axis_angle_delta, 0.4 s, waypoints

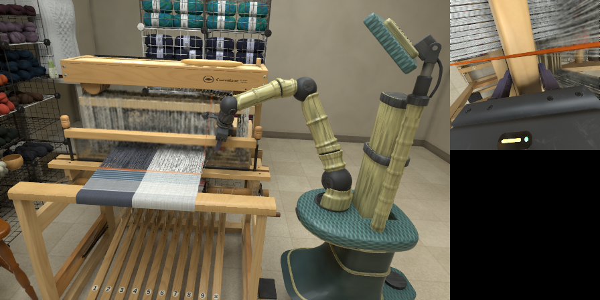R 553 -174 828, 20 -41 -89, 1 -91 42, 53. Camera 489 1017 1314, 2 -92 -40, -100 -4 4

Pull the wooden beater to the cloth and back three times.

position: 0.1 -5.5 -1.1; rotation: -0.51 0.40 0.77 0.5; gripper: 4.4
